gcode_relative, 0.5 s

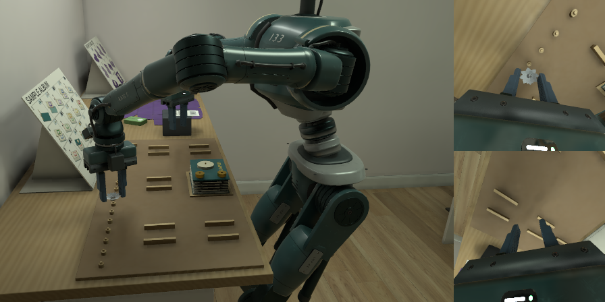R 344 -242 115, 0 0 -100, 70 72 0, 41. L 522 143 66, 1 0 -100, -90 -44 -1, 36. Base. Camera 414 1057 527, -17 -92 -36, -99 17 3

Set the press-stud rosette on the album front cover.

T2 G91 G1 X-86.4 Y-72.8 Z14.8 A0.0 B0.4 C15.4 S34.5
